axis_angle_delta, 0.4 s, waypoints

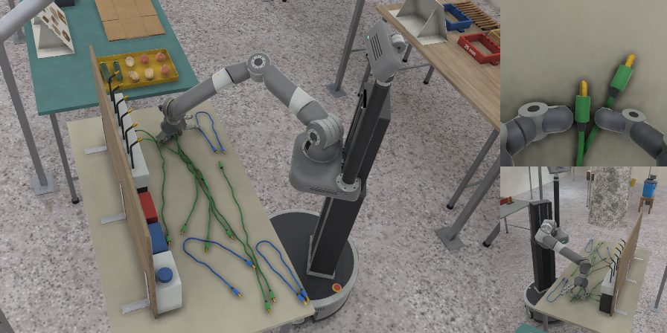R 730 -138 808, 17 -35 -92, -67 -73 16, 21, tips 0 -23 157, 30 125 157, 0 21 161, -30 125 157. Base. Camera 231 1498 2454, 5 -68 -73, -98 -17 9

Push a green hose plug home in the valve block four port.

position: -0.1 -0.1 -0.5; rotation: -0.08 1.00 -0.01 0.5; gripper: 1.1; thumb: 0.0 0.3 0.1; index: 0.0 -0.1 0.0; middle: 0.0 -0.7 0.0; ring: 0.0 0.1 0.0
base: 0.0 0.0 0.0
